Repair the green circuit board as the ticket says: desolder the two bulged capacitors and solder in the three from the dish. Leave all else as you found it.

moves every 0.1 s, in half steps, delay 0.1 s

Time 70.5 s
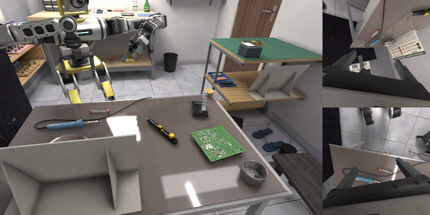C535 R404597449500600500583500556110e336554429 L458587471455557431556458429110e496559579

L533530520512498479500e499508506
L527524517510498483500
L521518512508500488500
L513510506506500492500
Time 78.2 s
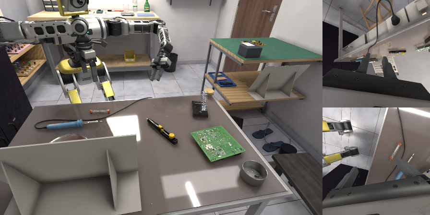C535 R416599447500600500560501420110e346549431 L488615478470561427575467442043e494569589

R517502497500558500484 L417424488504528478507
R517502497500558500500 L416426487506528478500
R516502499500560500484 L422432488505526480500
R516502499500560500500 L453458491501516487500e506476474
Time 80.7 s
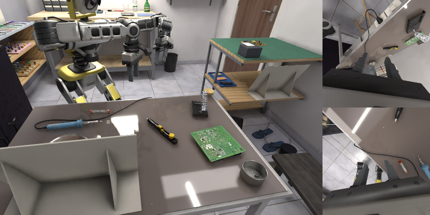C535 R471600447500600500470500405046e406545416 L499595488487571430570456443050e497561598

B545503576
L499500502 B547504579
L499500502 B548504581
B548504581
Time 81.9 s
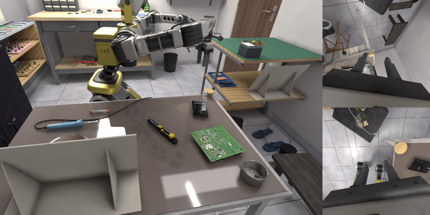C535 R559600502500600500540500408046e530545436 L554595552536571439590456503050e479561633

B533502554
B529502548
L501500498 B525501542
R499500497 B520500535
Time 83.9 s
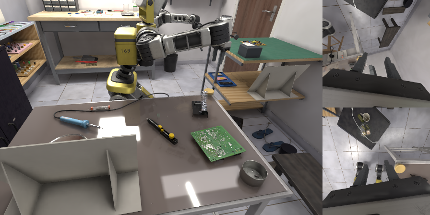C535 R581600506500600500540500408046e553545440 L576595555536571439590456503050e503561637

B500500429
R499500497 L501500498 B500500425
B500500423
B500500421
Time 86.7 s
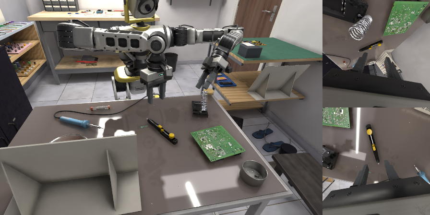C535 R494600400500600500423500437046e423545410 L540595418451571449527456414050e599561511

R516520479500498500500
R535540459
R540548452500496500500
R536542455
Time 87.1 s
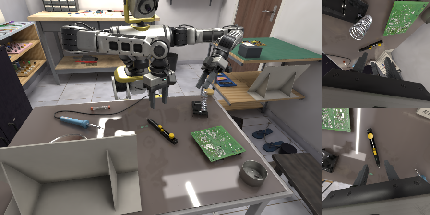C535 R498604396500600500423500436046e427548409 L540595418451571449527456414050e599561511

R522526473500498500500
R509508491
hold
hold
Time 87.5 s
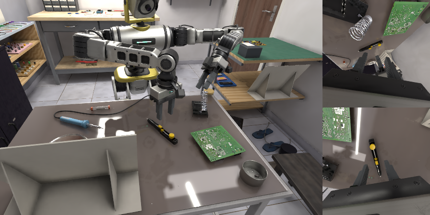C535 R503610389500600501424500435046e434553409 L541595418451571449527456414050e599561511

R498532504498500499497
R497564505498500499496
R498574508
R498568508
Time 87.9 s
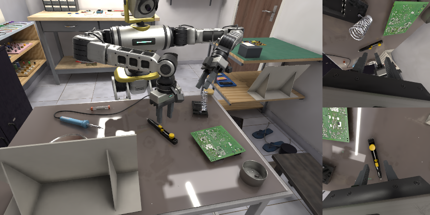C535 R503617390500600500424500434042e433556409 L540595418451571449527456414050e599561511

R499558506
R499548502
R500540500
R500534500
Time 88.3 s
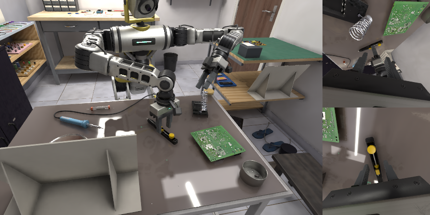C535 R503630391500600500424500435042e434562408 L540595418451571449527456414050e599561511

R500522500
hold
hold
R500498500500500500460
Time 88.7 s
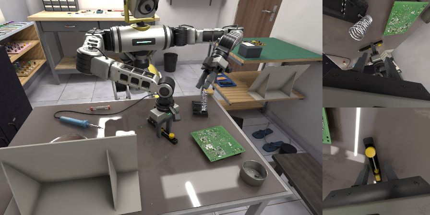C535 R503635391500600500424500434042e434565408 L540595418451571449527456414050e599561511

R500498500500500500460
R500500500500500500470
hold
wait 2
R500468500
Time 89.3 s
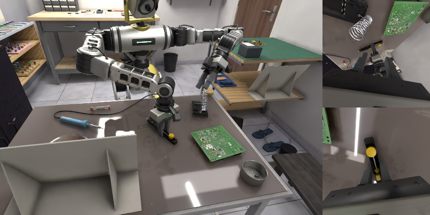C535 R503635391500600500424500434022e434565408 L540595418451571449527456414050e599561511

R500438500
R502430501501496494500
R502438501502490486500
R503446499503482475500
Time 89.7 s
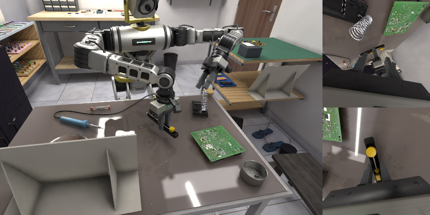C535 R503625391502600500425501433022e432560408 L541595418451571449527456414050e599561511

R507454499504472464500
R506460501505468456500
R506462501505466452500
R506460501502464448500
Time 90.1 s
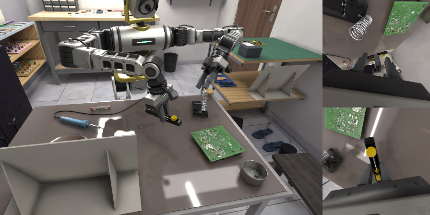C535 R504614391527596505442520421022e419560407 L541595418451571449527456414050e599561511

R504460502500466447500 L495498496502500501500
R504458502498470448500 L470492475509500509500
R504458500494470446500 L441486450519502516497
R503458499491472445500 L427482439525502518500
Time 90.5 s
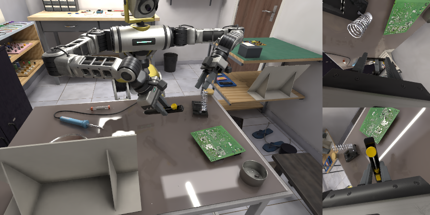C535 R505605392560579515476536410022e405568408 L538594416449571451528460413050e598560507

R500456500491474445500 L425480438524502520500
R497456501489476444500 L428480442524502520500
R496458498487480443500 L431480441524502520500
R489460495483484441500 L429480440524500520500
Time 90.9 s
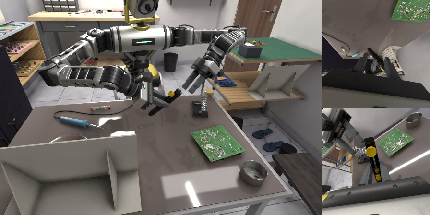C535 R505595392583550525509531405022e396580411 L521590403438571466531482407047e591557484

R484464492481486441500 L433480444522500519500
R478466490481490441500 L459488465512500512500
R480468491483492446500 L487498490503500504500
R488480497489496466500 L502498501
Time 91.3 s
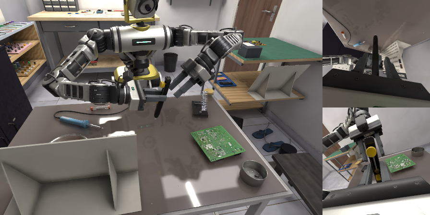C535 R501587390595513529528509405022e394595417 L508586392429567477531500405047e581557468

hold
R500498500 L500500500
hold
hold
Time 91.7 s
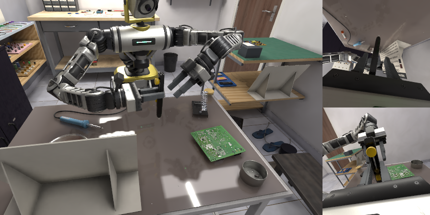C535 R500584389595500530530500405022e395600419 L508586392429567477531500405047e581557468

hold
L481518493
L463538485
L458542482500502500500
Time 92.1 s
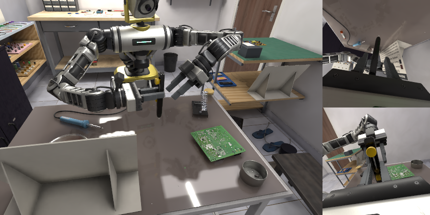C535 R500584389595500531531500405022e395600419 L505589391429567477531500405047e580558467

L462536487
L468530489500500500500
L474526490
L485514495
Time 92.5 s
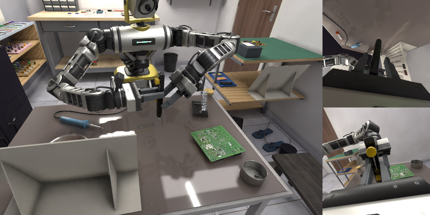C535 R500584389595500531531500405022e395600419 L497597388429567477530500405047e576561462

hold
hold
hold
L500500500500500500460
L500500500500500500460
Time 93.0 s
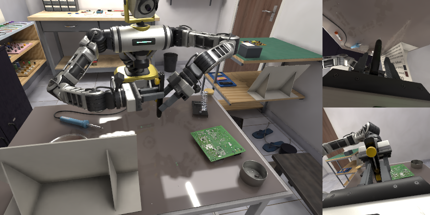C535 R500584389595500531531500405022e395600419 L496598388429567477531500405047e575562461

L500500500500500500460
L500500500500500500478
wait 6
R499500502500498500522
hold
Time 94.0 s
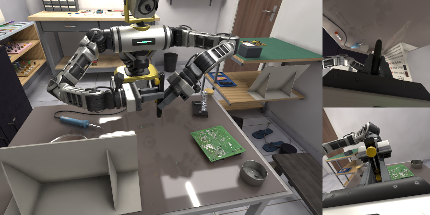C535 R500584389595500531531500405022e395600419 L496598388429567477531500405022e575562461

hold
hold
R491500496e491492500 L500500500
R472500489
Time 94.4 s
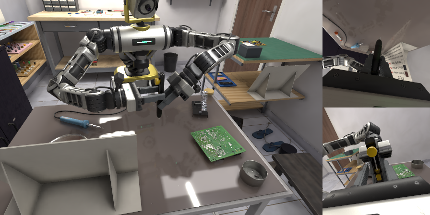C535 R500584389595500531531500405044e395600419 L496598388429567477530500405022e575562461

R455500483
R450500483
R440510492497502505500 L509502486500498500500
R416526505494504517500 L520508463500492500500
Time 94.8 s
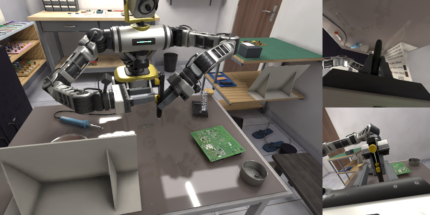C535 R490585386595501531531500405044e390598420 L496598388429567477531500405022e575562461

R399538512494504526500 L526514448500488500500
R394542514493504530500 L528516445500488500500
R394542514493506530497 L531514444500488500500
R394542514494506528497 L531514444500488500500
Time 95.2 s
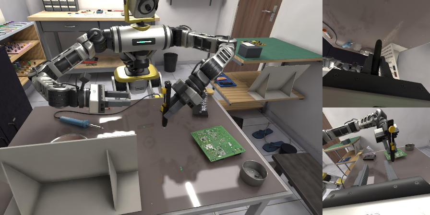C535 R468593389594521526527501404044e373592428 L502601376431567472538501408022e571564458

R394542514494504528500 L531514444498488499500
R394542514493504530500 L531514444498488499500
R394540514493504530500 L525510456500490500500
R394540514494504528500 L511504481500494500500
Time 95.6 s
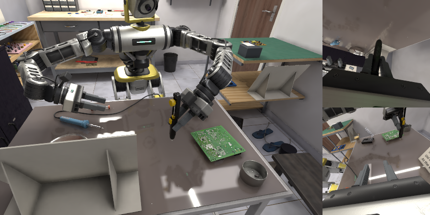C535 R444602393588542521522501402041e358582441 L508604364434567466546500411022e565566453

R392540513494504528500 L502500496
R392540513493504530500
R392540513493506530497
R392540513494506528500 L500500500
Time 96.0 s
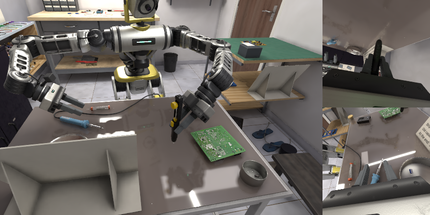C535 R420611396578561515518501402041e350569452 L509604363435567465547500412022e563567452

R415530511494504522500
R460514505
R493504501
hold
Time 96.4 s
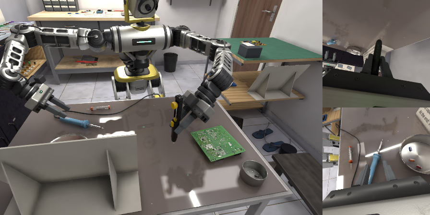C535 R406616398570571511515500401038e348559459 L509604363435567465547500412022e563567452

R500500500
hold
hold
R502500501
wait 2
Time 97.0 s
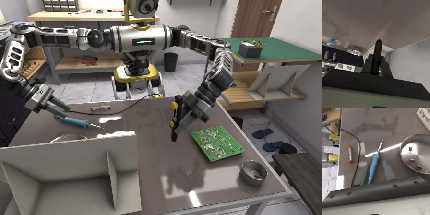C535 R406616398570571511516500401038e348559459 L509604363435567465547500412022e563567452

R510510502499516502500e496488518
R519522507499532502500
R522524510500536500500
R520526509500536500500
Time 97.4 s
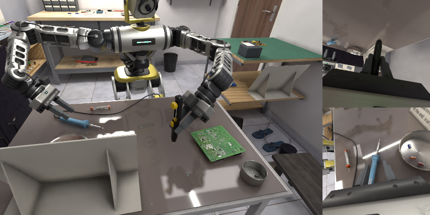C535 R409619399570571500500500400038e348556462 L509604363435567465547500412022e563567452

R520526509500536500500
R518526508500534500500
R514530507500528500500
R510534507500520500500
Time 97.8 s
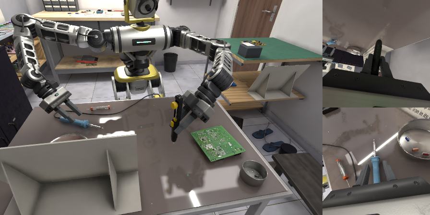C535 R413624401568571484477500403038e348550467 L509604363435567465547500412022e563567452

R505538504500510500500
R502538501
R500524500
R500508500
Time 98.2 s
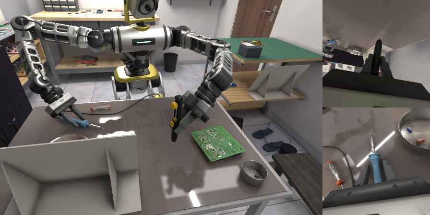C535 R414633401566571477468500405038e348552465 L509604363435567465547500412022e563567452

hold
hold
R500500500500500500462
hold
hold
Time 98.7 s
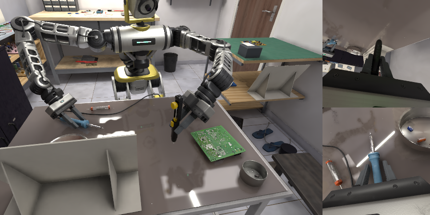C535 R414633401566571477468500405038e348552465 L509604363435567465547500412022e563567452

hold
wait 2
R504470497501502503500 L481480531
R511444492503504504500 L465464561
R528446482507510508500 L475472548
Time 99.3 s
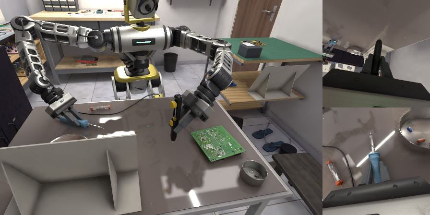C535 R414631401566572477467500406019e348551465 L507603365434567465547500412022e565565453

R545462470512516512500
R551472466513518515500e510516456 L500502500
R545474470511516514500e500552462
R537478473508514511500e499580464
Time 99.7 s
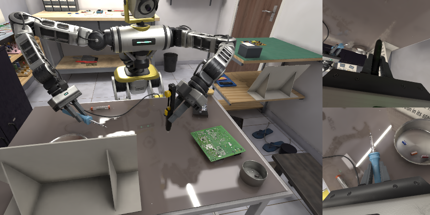C535 R423622396557579477458504409019e350549460 L504599371435567465547500412022e570562457

R532482473508514511500
R530482474508516511500e517656459
R531480472508516511500e541644446
R541476469509516513500e570610420
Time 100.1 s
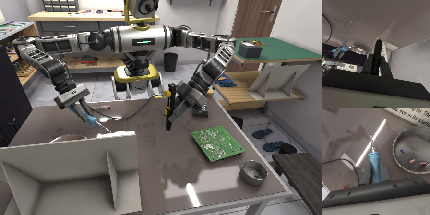C535 R430617390547585478448506415019e351574451 L504599371435567465547500412022e570562457

R552472465512518517500e589576405
R557470463516520518500
R566464458518524522500
R578458452519528525500e630480397
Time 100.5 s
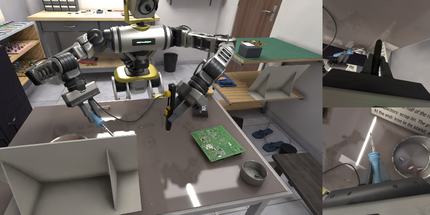C535 R440612382535592481436508423019e369592432 L504599371435567465547500412022e570562457

R584454449521530525500e627434407
R582452448521528525500e621406426
R573454453518526524500e611394448
R566460458515526520500e608400467
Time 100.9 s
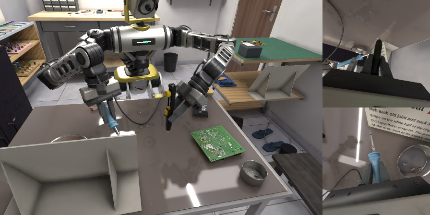C535 R458602371513599492420505440019e397580411 L504599371435567465547500412022e570562457

R552468465512520517500e595422487 Le500498500
R528482482506510507500e554456494
R507496494
L498498499
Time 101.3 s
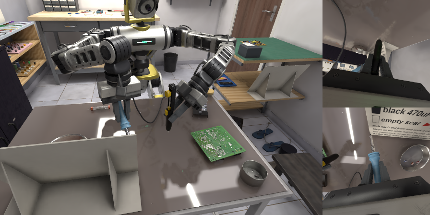C535 R469595364499600500412499453019e416563407 L504599371435567465547500412022e570562457

hold
hold
hold
R500500500 L500498500
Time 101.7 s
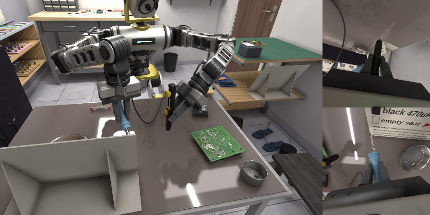C535 R469595363500600500412500453019e416564407 L504599371435567465547500412022e570562457

hold
hold
hold
hold
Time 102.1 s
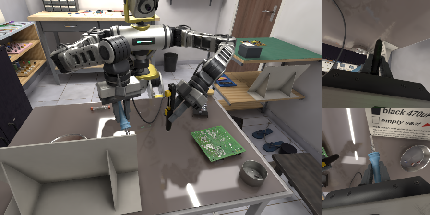C535 R469595363500600500412500453019e416564407 L504599371435567465547500412022e570562457

B500500503
B500500515
B500500532
R504500502 B500500547
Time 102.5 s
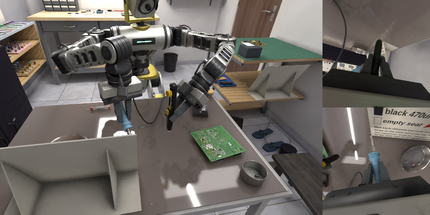C535 R471595363501600500413500451019e417564406 L507599372435567464549500413022e570562458

L504498502 B500500558
R502498501 B500500564
R502498501 L502500501 B500500566
B500500562
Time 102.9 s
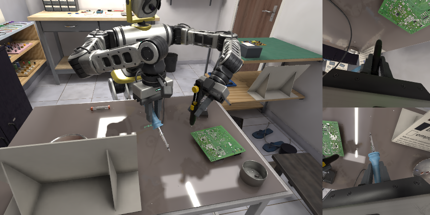C535 R496595366500600500422500437019e436564399 L530599381442567453563500422022e578562477

L500500500 B500500554
R498500499500500500500 B500500542
B500500528
L498500499
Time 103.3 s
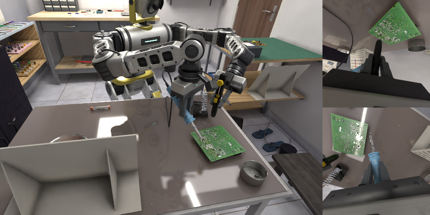C535 R520595373500600500434500425019e456564395 L551599393451567444575500434022e582562496

R496500498 L496500498
hold
hold
hold
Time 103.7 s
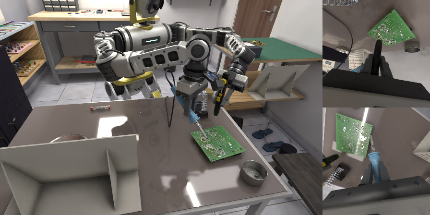C535 R522595374500600500435500424019e457564395 L553599394452567444576500435022e582562497

R521506516e511488505 L501516507
R540514532500498500500e522480510 L505534513500498500500
R550516539e535484514 L508542517
R547516535500498500500e536494517 L507536514500498500500
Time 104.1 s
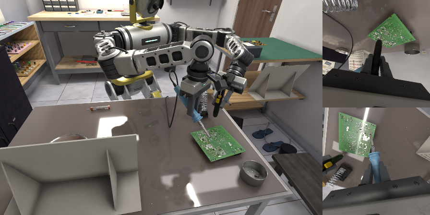C535 R527597377500600500436500423019e460561396 L553603396452567443577500436022e583564499

R545510526 L505522509
R542506518
R541502512
R539502512
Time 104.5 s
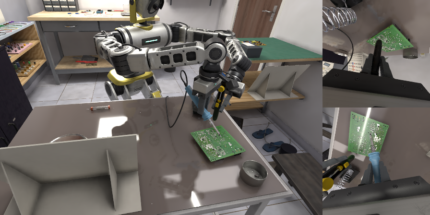C535 R537600383500600500436500423019e469560400 L554608398453567443577500436022e584566501

R532502513
R523500513 L500496500
L498480499
R504500502 L500460500
